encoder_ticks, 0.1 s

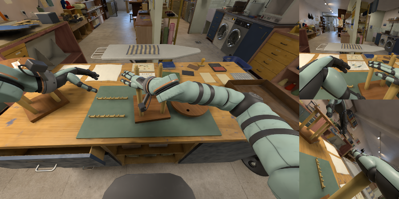R joints 74 38 -55 122 53 -81 80, 472 59 208, 35 29 -89, 68 58 45, 24, tips 46 88 62, 23 120 81, 3 129 86. L joints 34 87 -6 138 89 -62 117, 435 191 280, 20 -74 -64, -97 -25 0, 70, tips 12 2 104, 18 -81 105, 3 -80 105. Torso joints 238. Camera 141 -1 512, 67 -2 -75, -2 -100 0
2895,2477,1427,3438,2656,1129,2960,24,46,88,62,23,120,81,3,129,86,2440,3038,1984,3615,3059,1338,3377,70,12,2,104,18,-81,105,3,-80,105,238

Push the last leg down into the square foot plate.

2875,2474,1424,3438,2619,1147,2959,25,46,87,63,23,121,82,3,129,86,2445,3038,1981,3612,3062,1337,3375,70,12,2,104,18,-81,105,3,-80,105,238
